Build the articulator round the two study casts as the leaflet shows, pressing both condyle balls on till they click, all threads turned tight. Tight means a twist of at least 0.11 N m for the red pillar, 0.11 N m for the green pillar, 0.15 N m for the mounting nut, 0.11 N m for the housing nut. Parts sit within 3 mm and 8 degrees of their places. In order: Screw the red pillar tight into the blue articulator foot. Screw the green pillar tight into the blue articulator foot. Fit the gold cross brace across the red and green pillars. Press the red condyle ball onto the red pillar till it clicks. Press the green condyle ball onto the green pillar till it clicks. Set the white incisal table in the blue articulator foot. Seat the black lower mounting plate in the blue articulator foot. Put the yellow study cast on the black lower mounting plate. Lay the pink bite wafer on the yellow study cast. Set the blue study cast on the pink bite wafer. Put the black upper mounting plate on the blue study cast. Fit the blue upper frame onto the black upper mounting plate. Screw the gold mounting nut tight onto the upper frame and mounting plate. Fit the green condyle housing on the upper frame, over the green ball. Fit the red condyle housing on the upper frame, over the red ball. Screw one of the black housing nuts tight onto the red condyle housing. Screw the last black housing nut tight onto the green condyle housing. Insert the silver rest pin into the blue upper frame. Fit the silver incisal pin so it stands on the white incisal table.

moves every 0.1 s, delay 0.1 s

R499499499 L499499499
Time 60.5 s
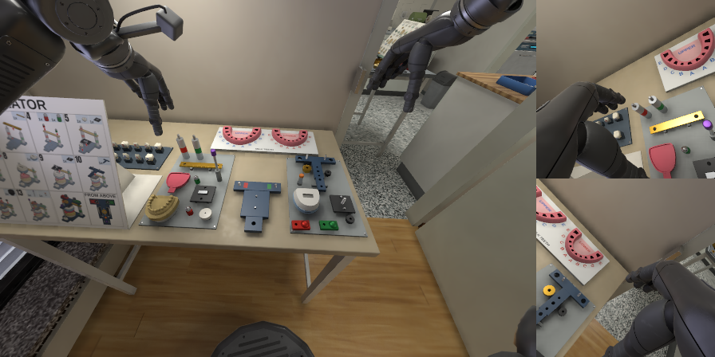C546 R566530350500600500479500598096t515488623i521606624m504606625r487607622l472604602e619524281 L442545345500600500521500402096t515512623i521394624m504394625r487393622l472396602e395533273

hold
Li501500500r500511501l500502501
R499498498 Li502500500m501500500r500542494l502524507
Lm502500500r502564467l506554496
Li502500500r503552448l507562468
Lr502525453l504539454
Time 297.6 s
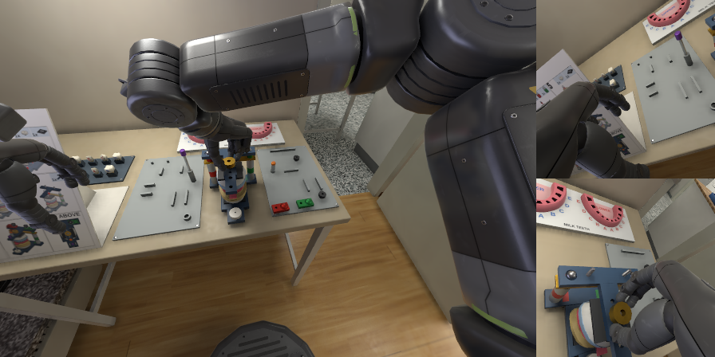C546 R479564330501600500535500594028t515525624i524568626m506569625r490541557l478540552e546502302 L424553290500600501537501407074t515498624i524409626m507408625r490460566l479461559e371521222

R501499500500440501500m500500501
R501499499500440501500r500500504l500500503
R502499499500441501500t500499500r500499504l500500503e547529507
R502498500500444501500r500499504
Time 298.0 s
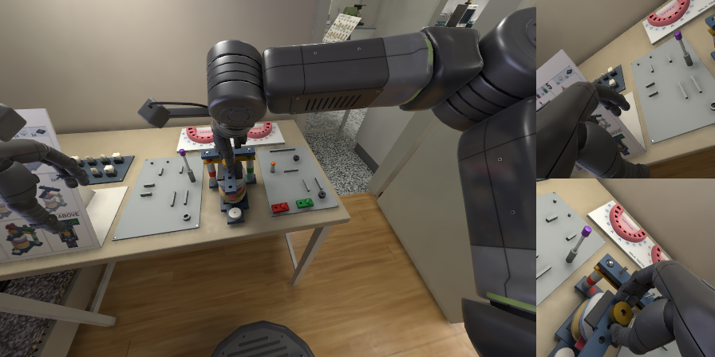C546 R479564329501600500464501593028t515525624i524569626m506569625r490541561l478540555e567509306 L424553290500600500537500407074t515498624i524409626m507408625r490460566l479461559e371521221

R501498501500447501500r500500502l501500502
R501499501500449501500r500500502
R501499501499450501500t500502500i500498500m500498500l501499502e503547514
R501499501499448501500t500505500i500494500m500494500e490557517
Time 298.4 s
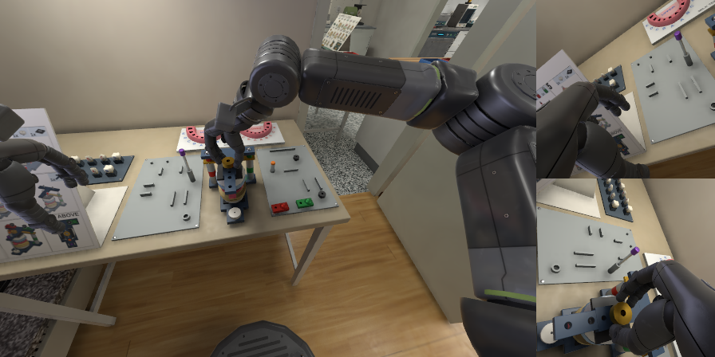C547 R479564329501600501407501537029t515525624i524569626m506569626r490540565l479540558e578521309 L424553290500600501537501407074t515498624i524409626m507408625r490460566l479461559e370521221

R501500500499446501500
R501499500500458501500t500499500i500494500m500494500
R501499499500478501500t500504499i499497499m500499499
R502499498500508500500t501510497i499495498m500498498r500501498l500501498
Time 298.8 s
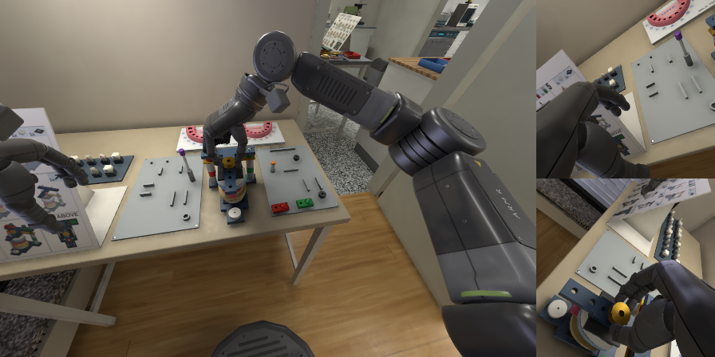C547 R479563329500600500403500477023t515525625i524564626m506563626r490540566l479539559e572538314 L424553290500600500537500407074t515498624i524409626m507408625r490460566l479461559e371521221

R502499498500534499500t502517496i499494498m500497498r500500497
R502499498500549500500i499493498m500495498l501500497
R501499498501554500500i499492498m500494498r500500497l501500498
R500499498501554500500r500500497l501500498
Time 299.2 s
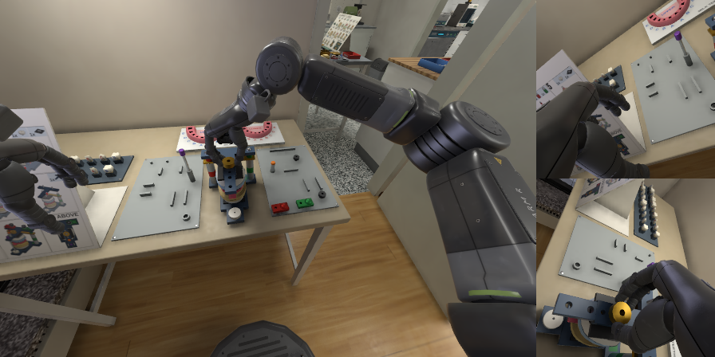C547 R479564329500600500402501521021t514529624i524565626m506564625r490540563l479539557e577534312 L424553290500600501537501407074t515498624i524409626m507408625r490460566l479461559e370521221

R500499498500554500500r500500497l500500498e490466494
R500499498500555501500i498491497r500500497l500500498
R500499498501558500500
R499499498501561500500t504513497r500501497l500501498
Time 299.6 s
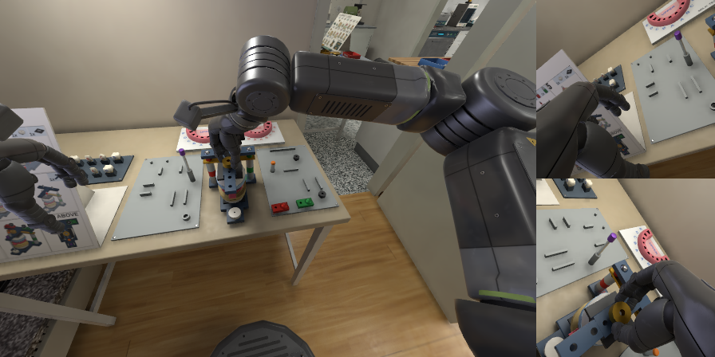C547 R479564329500600499441501581021t513529624i524565626m506564625r491540560l479540554e575523310 L424553290500600500537500407074t515498624i524409626m507408625r490460566l479461559e370521221

R499499498501561500500e447470494
R499499499501562500500
R500499499501562499500r499501499l500501498e440475487
R500499499500562499500e440475481
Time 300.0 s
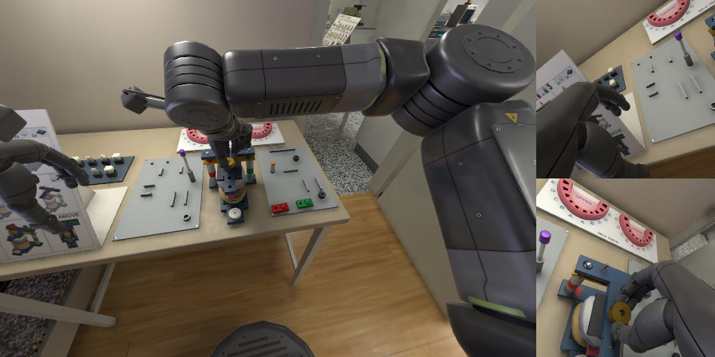C546 R479564330499600499519501598021t514528624i524565625m506564625r491541558l479541552e556513309 L424554290500600501537501407074t515498624i524409626m507408625r490460566l479461559e371521221

R500499500501562499500t505514496r499501499e443477477
R500498500501558499500e453504491
R500498499501539499500
R501499500500517500500r500502499
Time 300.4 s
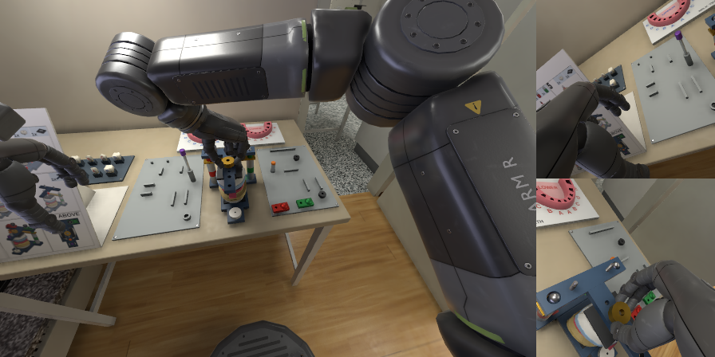C546 R479564330500600500583500555021t515529624i524565625m506564625r490542557l478541551e536507303 L424553291500600501537501407074t515498624i524409626m507408625r490460566l479461559e371521222

hold
hold
R501499499t502509498i499493498m500497499
Rt501505499i499496499m500498499
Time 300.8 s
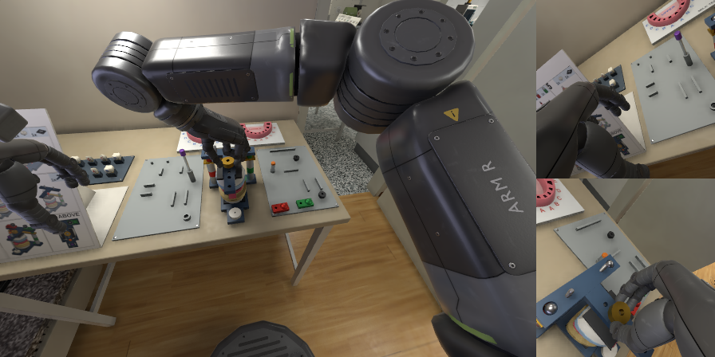C546 R479564330500600499587500549021t516528624i524565625m506563625r490543556l478541551e533509303 L424553290500600501537501407074t515498624i524409626m507408625r490460566l479461559e371521222

Rt499500500i500499500m500499500
R501499499500499500500t500499500i500501500m500501500
Rt500499500i500502500m500502500
R501499499500486500500t500498500i500502500m500503500
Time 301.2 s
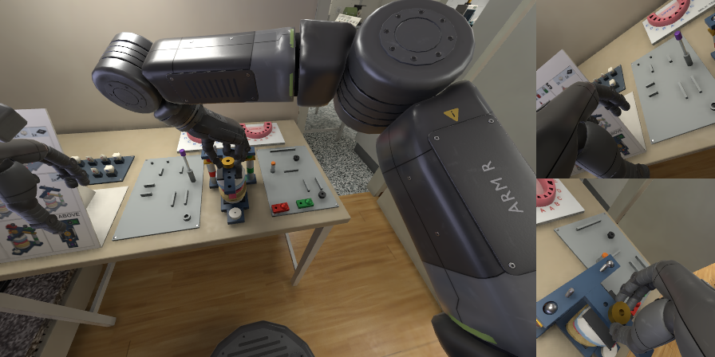C546 R479564329500600499587500550024t515527624i524567626m506565625r490543556l478541551e533509303 L424553290500600501537501407074t515498624i524409626m507408625r490460566l479461559e371521222

R501499500500465500500t500498500i500502500m500503500e523484497
R502499499500448500500
R503498498500441500500
R503498498500439501500m500501500r500499502l500499501
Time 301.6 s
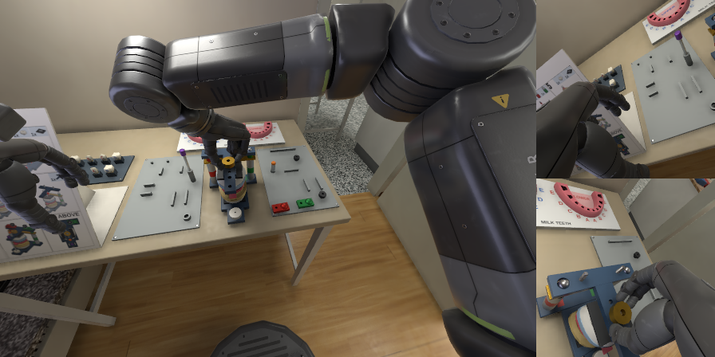C546 R479564329501600499553500585028t515525624i524569626m506568625r490543556l478541551e541505303 L424553290500600501537501407074t515498624i524409626m507408625r490460566l479461559e371521222

R502499499500440501500r500497503l500499503
R502499499500441501500r500499505l501497504
R501499499500440500500
R502499500500441501500r500500503l501499503e548528505
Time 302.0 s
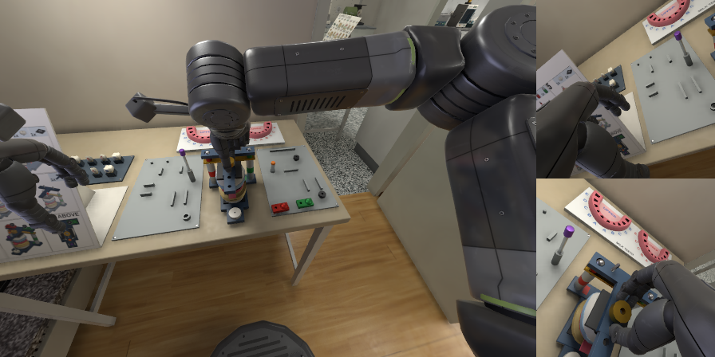C547 R479564329501600500474501596029t515525624i524569626m506569625r490541560l479539554e562509307 L424553290500600501537501407074t515498624i524409626m507408625r490460566l479461559e371521221

R502499500500444501500r500500502
R502499500500447501500
R501499500500449501500r500500502l500500501
R501499501499450501500t500502500i500497500m500498500r500499504l500500503e502540511
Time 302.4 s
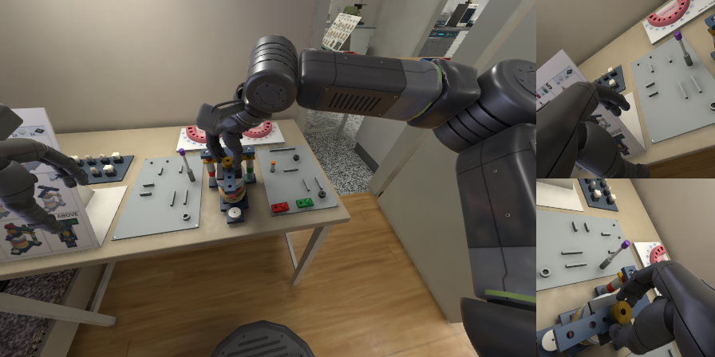C547 R479563329501600501415500552029t515525624i524569626m506569625r490542562l479539556e577520309 L424553290500600501537501407074t515498624i524409626m507408625r490460566l479461559e370521221

R501499501499448500500t500505500i500494500m500495500e487549515
R501500500500445500500t500505500i500494500m500495500
R501500500500458501500t500505500i499498500m500499500
R501498499500478501500t500504499i499497499m500498499
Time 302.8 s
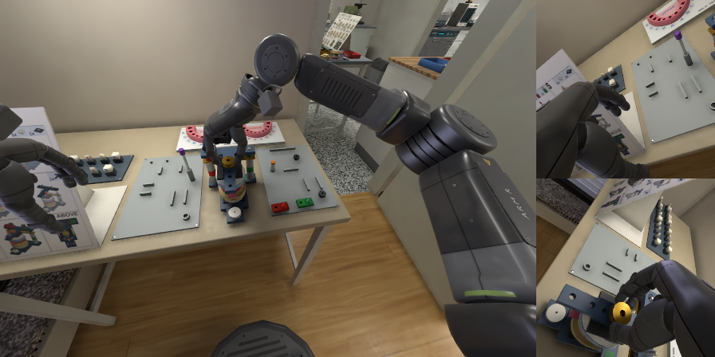C547 R479563329501600500400501494024t515527625i524566626m506567626r490541566l479539559e574536313 L424553290500600500537500407074t515498624i524409626m507408625r490460566l479461559e370521221

R502499499500508500500t500509497i499495498m500496498r500500498l500501499
R502500498500534499500t500510497i499494498m500494498r500500497l501500497
R502499499501549500500t500511497m500494498l501501497
R501499499501553500500i499495499m500493498r500500497
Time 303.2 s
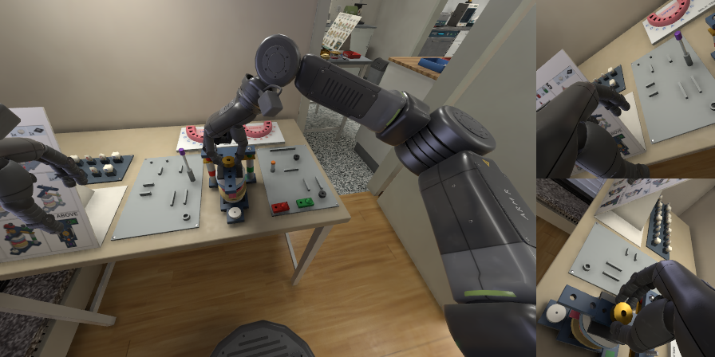C547 R479563329501600500400501494022t515528624i524564625m506566625r490541565l479539558e575537313 L424553290500600501537501407074t515498624i524409626m507408625r490460566l479461559e371521221

R500499499501554500500t501513497i499494499r500500497l501501498
R500499499500555500500t502514496i499493498m500492497l500500498e491469495
R500499498500556501500r500500497l500500498
R501499499500557501500l500500498
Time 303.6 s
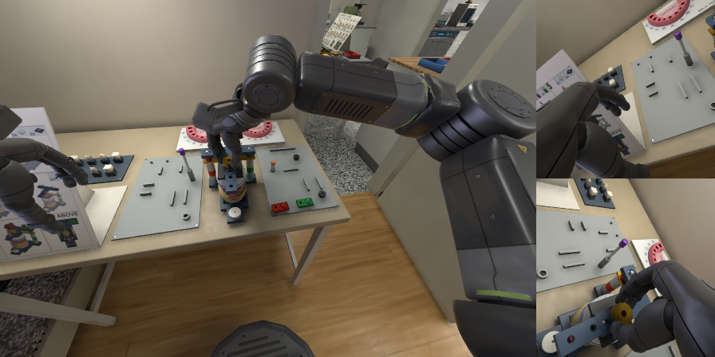C547 R479564329501600500427501569021t515529624i524564625m506566625r490541561l479540555e576526311 L424553290500600501537501407074t515498624i524409626m507408625r490460566l479461559e371521221

R500499499500560500500r500501497l500501498e455471497
R500499499500560499500l500501498e449467493
R500499499500561499500
R501499498501561499500r500501498l500501499e443477488
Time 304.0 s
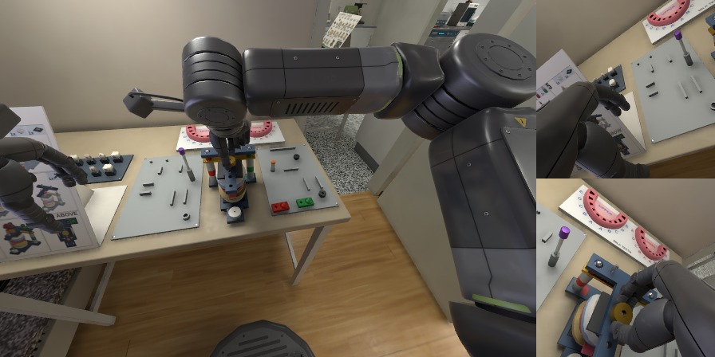C547 R479564329500600499499501600021t515529624i524564625m506566625r490541558l478541552e562515309 L424553290500600500537501407074t515498624i524409626m507408625r490460566l479461559e371521221

R501499499500562499500e443483486
R501498499500561500500
R500498499500558500500t501511497i499495499m500494498e454505492
R501499498500537500500t500504499i500498499m500498499
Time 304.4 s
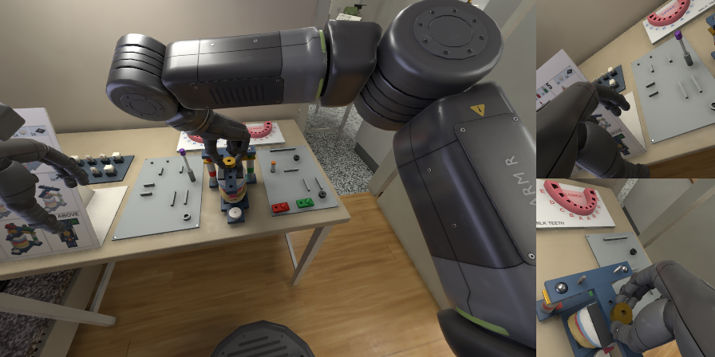C547 R479564330500600500573500568021t515529624i524564625m506566625r490542556l478542551e541509305 L424553290500600500537501407074t515498624i524409626m507408625r490460566l479461559e371521222

Rt500499500i500501500m500501500r500500501
Rt500499500i500501500m500501500
R501499499500495500500t500498500i500502500m500502500
R501499499500476500500t500498500i500502500m500502500e512483494
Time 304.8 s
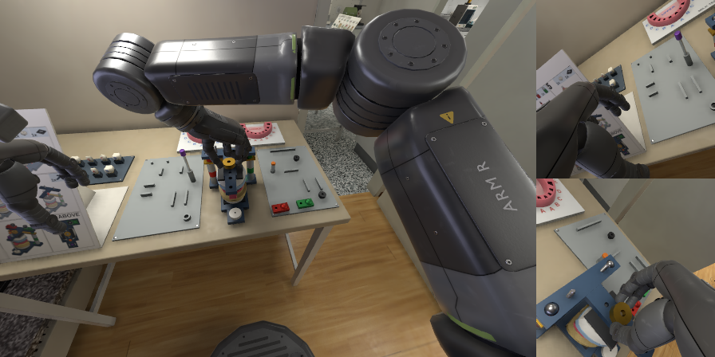C546 R479564329500600500587500550025t515527624i524566625m507568625r490542557l478542551e534511304 L424553290500600501537501407074t515498624i524409626m507408625r490460566l479461559e371521222

R501499499500455500500t500498500e528469489
R502498498500443500500
R503498498500441500500i500502500r500499502l501498502
R502499499500440501500r500498503
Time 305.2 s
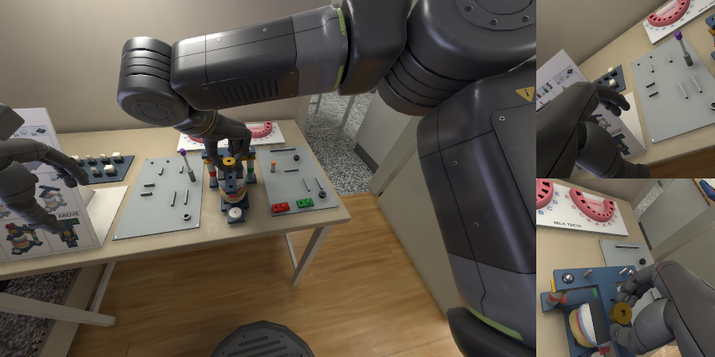C546 R479564329501600500543500590028t515525624i524568626m507569625r490542557l478542552e544502302 L424553290500600501537501407074t515498624i524409626m507408625r490460566l479461559e371521222

R502499500500440501500l500498502
R501498500500439501500r500500502l500500503e556521508
R502498499500440500500r500500502l500500503
R502499499500443500500l501499503
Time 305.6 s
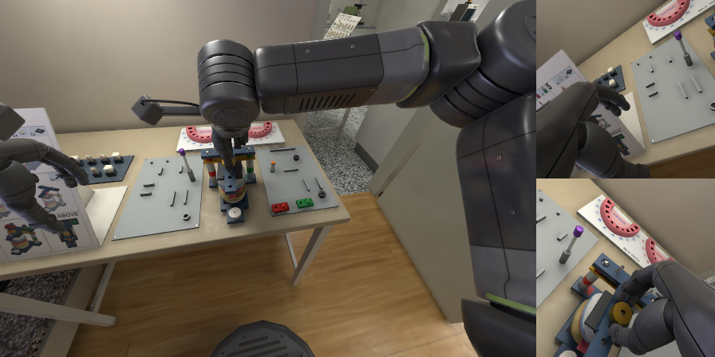C547 R479564329501600500464500593029t515525624i524569625m507569625r490540561l478540555e565508305 L424553290500600500537500407074t515498624i524409626m507408625r490460566l479461559e371521221

R502499500500446501500r500500502l501499503
R501499501499448501500r500500502l500500502e523531507
R501499501499449501500l500500502e510540511
R500498501500449501500t500504500i500495500m500495500r500500503l500500502e495553516
